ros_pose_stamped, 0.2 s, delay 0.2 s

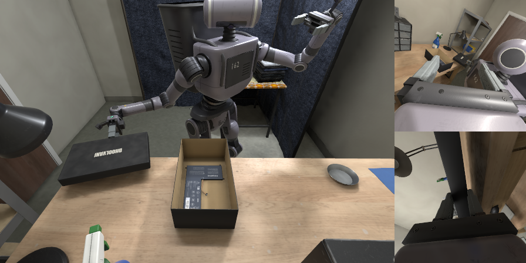R -53 -652 71, 87 -48 -9, -8 5 -100, 35. L 360 118 474, -15 -99 -7, -96 13 26, 94. Camera 686 -796 599, -59 53 -61, 68 73 -3
right_pose: {position: {x: -0.0535, y: -0.6524, z: 0.0708}, orientation: {x: -0.376, y: 0.637, z: -0.579, w: 0.343}}
right_gripper: {position: 0.0349}
left_pose: {position: {x: 0.3601, y: 0.1180, z: 0.4738}, orientation: {x: 0.545, y: -0.487, z: 0.373, w: 0.571}}
left_gripper: {position: 0.0940}

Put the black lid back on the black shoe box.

right_pose: {position: {x: 0.0006, y: -0.6426, z: 0.1169}, orientation: {x: -0.426, y: 0.581, z: -0.534, w: 0.442}}
right_gripper: {position: 0.0300}
left_pose: {position: {x: 0.3601, y: 0.1181, z: 0.4739}, orientation: {x: 0.545, y: -0.487, z: 0.373, w: 0.571}}
